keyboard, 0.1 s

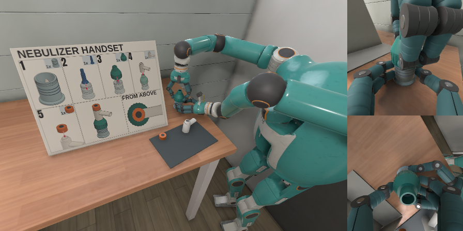R 55 453 685, 1 100 1, 98 -1 -19, 42, tips 0 -28 145, 12 32 146, -12 30 146. L 68 493 682, -83 25 51, 52 0 85, 35, tips 0 26 145, 12 -26 146, -12 -25 146. Base. Camera 520, 4 65 76, 100 -7 0

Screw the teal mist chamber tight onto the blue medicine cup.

R> f1 w1 e12 x15 L> x15
